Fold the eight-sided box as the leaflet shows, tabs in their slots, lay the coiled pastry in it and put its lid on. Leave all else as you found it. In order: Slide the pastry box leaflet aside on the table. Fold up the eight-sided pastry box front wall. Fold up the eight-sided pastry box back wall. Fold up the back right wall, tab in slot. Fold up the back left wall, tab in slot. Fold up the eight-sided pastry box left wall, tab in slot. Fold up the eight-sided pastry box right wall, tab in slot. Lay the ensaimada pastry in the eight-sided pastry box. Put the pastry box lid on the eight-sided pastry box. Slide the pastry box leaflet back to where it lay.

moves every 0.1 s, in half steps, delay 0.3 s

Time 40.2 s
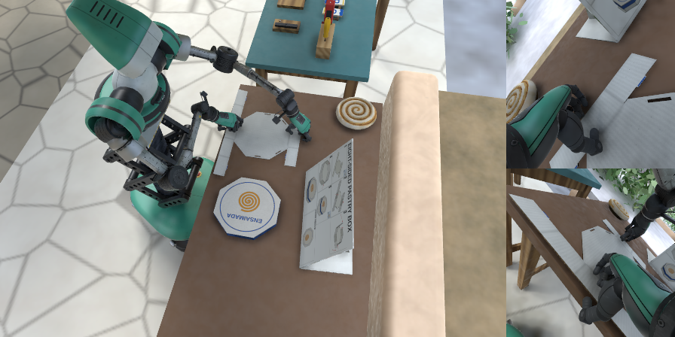C558 R459850524506600501599494514031t515515607i516578607m506544574r490540566l478539560e408812437 L533850509488599507416486552030t516485607i516422607m506456575r490460566l479461559e456790574

R512502496498500511500t501500500 L491506504
R509504496496500518500t500501500e517490510 L492506503
R506504498495500524500 L492506503i500502501
R502506499497500522500 L490508503
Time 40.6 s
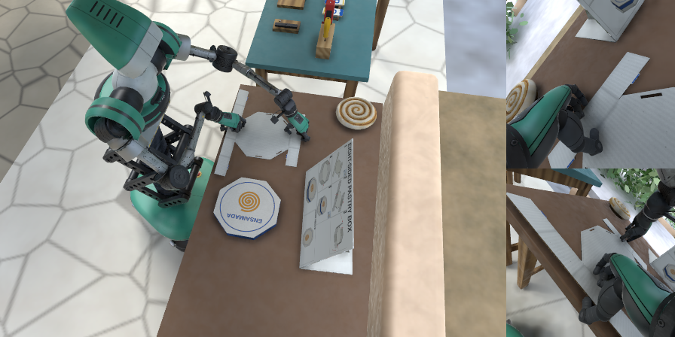C558 R462850523502600501599498514031t516515607i516577607m506544574r490540566l478539560e410812438 L531850509488599507416486552031t516485607i516420607m506456575r490460566l479461559e455791576

R499506498498500514500i499503502 L487508502i500504501
R497508500499500508500t500501499i499504503 L487506502
Ri499505503 L487504502i501507501
Ri499505504 L490500503i501508500
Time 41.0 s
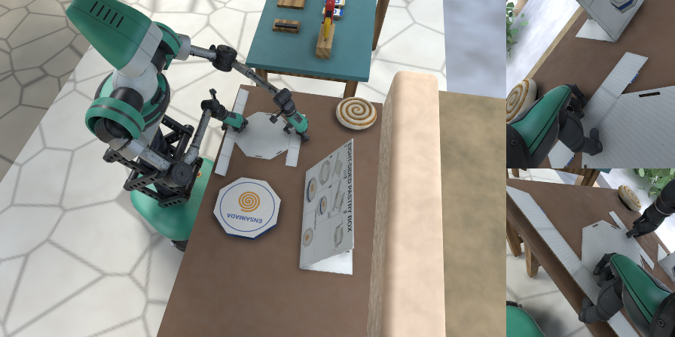C558 R462849523489599499598511514030t516515607i516576605m506544574r490540566l478539560e412810440 L531850509488599507416487552033t516485607i515417608m506456575r490460566l479461559e455791578

Ri499506504 L492496503i501510499
Ri498507504 L492492503i502511498
Ri498508504 L494490502499500498500i502512497
Ri498509504 L492490503498500497500i502514497
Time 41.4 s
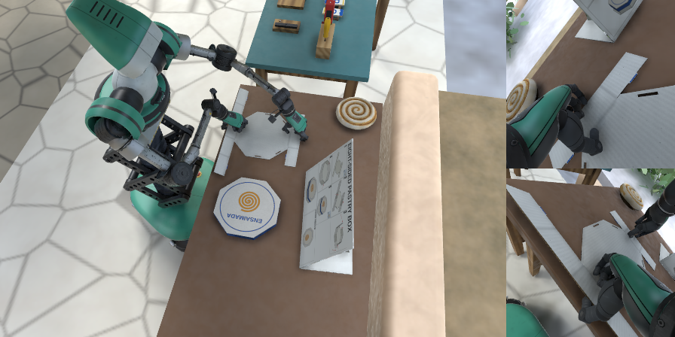C558 R462849523488599499598512515029t516516607i517575606m506544574r490540566l478539560e413810441 L529849510488599507416486552033t516485607i515416609m506456575r490460566l479461559e455791579

Ri498509504 L490490503496500495500i502514496e495496524
Ri498510504 L487490502497500492500i502515496
Rt499500500 L485492504496502491500i503515496
Ri498511505 L485496504495502494500i503516495
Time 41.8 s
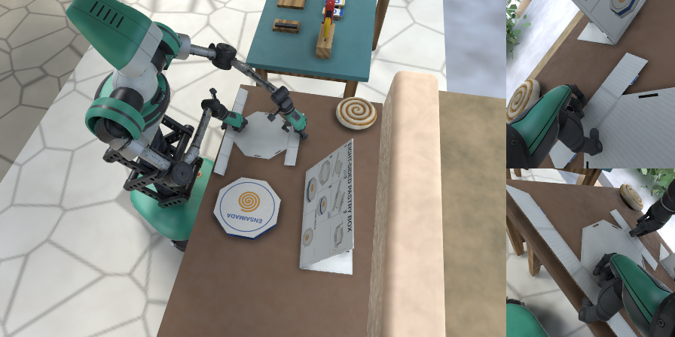C558 R462849523488599499598512515029t516516607i516575606m506544574r490540566l478539560e412810441 L529846510491599505415489552033t516485607i515417609m506456575r490460566l479461559e454791581

Ri498511505 L490496503495500494500i501505498
Ri498512504 Li499493502
R502512496t499500499i498512504 Li498491503
Li499493502
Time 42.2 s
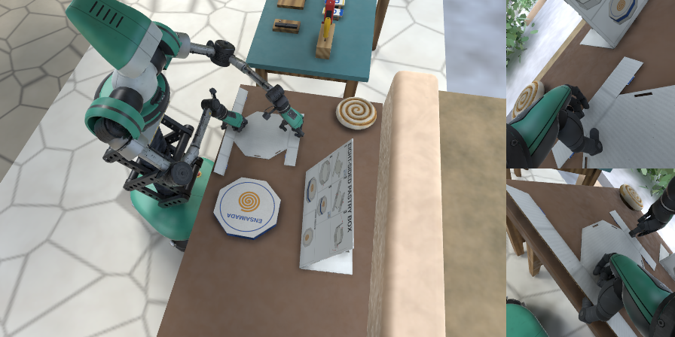C558 R462849524489599499598511515029t516516607i516576607m506544574r490540566l478539560e412810441 L526845510496600502415496552025t516485607i518432604m506456575r490460566l479461559e452791586

hold
Ri498513504
hold
Ri498513504 L503502500
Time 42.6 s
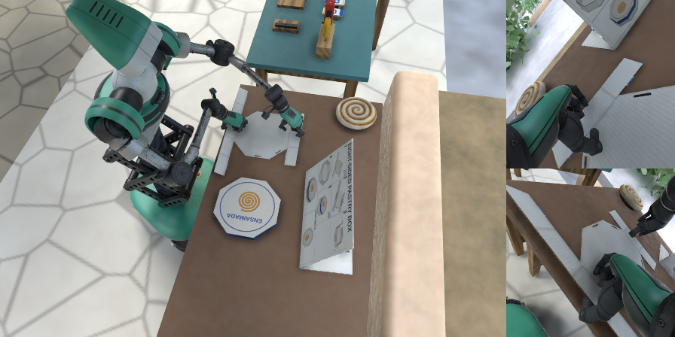C558 R462849523489599499598511515029t515516607i516577607m506544574r490540566l478539560e413810441 L526845510497600502415496552030t516485607i516422607m506456575r490460566l479461559e452791586

Rt500499500 L503504500
Ri498511504
hold
Ri498510504
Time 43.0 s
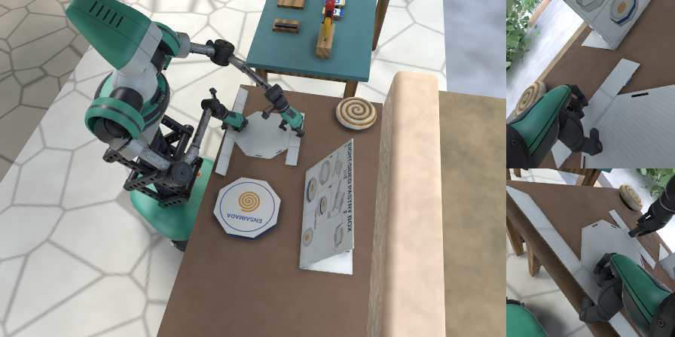C558 R462849523489599499598511515031t515516607i516580607m506544574r490540566l478539560e413810440 L527845510497600502415496552030t516485607i516422607m506456575r490460566l479461559e452791586

hold
Rt501500499i498509504 L507502500
L517504500
Ri498508504 L529506498500500503500
L538510497502500506500
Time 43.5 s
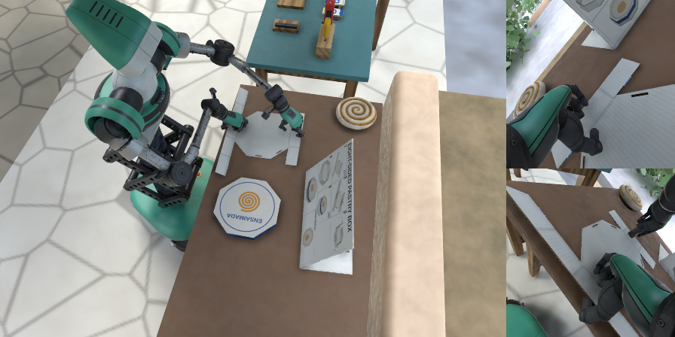C558 R462849523489599499598511515032t515515607i516580607m506544574r490540566l478539560e413810440 L527845510497600502415496552030t516485607i516422607m506456575r490460566l479461559e452792586

Rt500499500 L535516496505500506500
Ri498507504 L525522496505500506500
L514522499505500506500
L506520501504498505500
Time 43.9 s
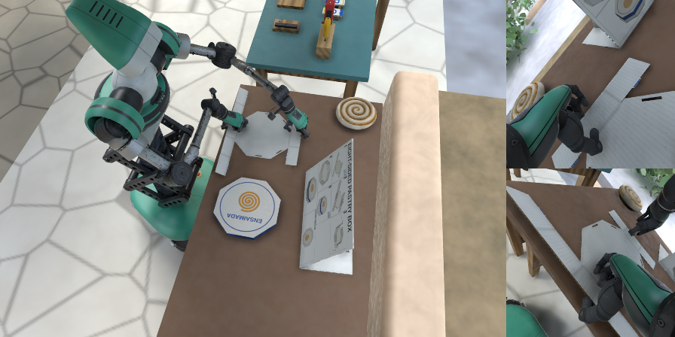C558 R462849523489599499598511515031t516516607i516580608m506544574r490540566l478539560e413810440 L533847510493600504415492552030t516485607i516422607m506456575r490460566l479461559e455790579

L496512501
L490508503501500502500
Ri498507504 L485508504i499499501
Ri499506504 L484506505
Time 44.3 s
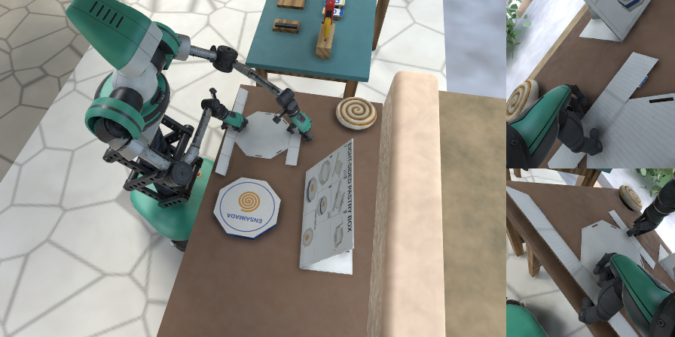C558 R462848523489599499598511515032t516515607i516580608m506544574r490540566l478539560e413810440 L535850510490599506415488551030t516485607i516422607m506456575r490460566l479461559e456790575

Rt500501499 L486504505
L491502504
L494498502
L494494502i500502501
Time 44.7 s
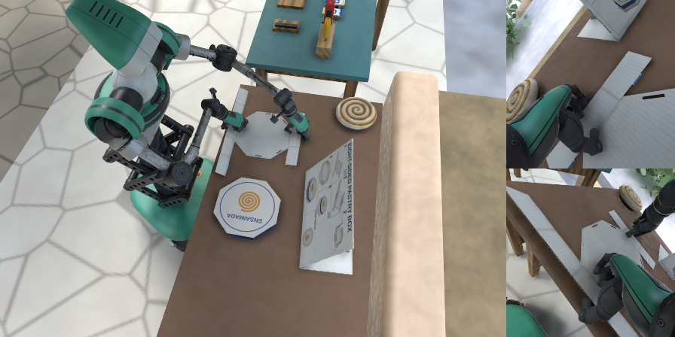C558 R462848523489599499598511515032t516515607i516579608m506544574r490540566l478539560e413810440 L532850510490599506415488551031t516485607i516421607m506456575r490460566l479461559e455791578

L497490502499500498500
Ri499506503 L496488501498500497500i500504500
L494490502496500495500i500505499
L492490503494500492500i501506499
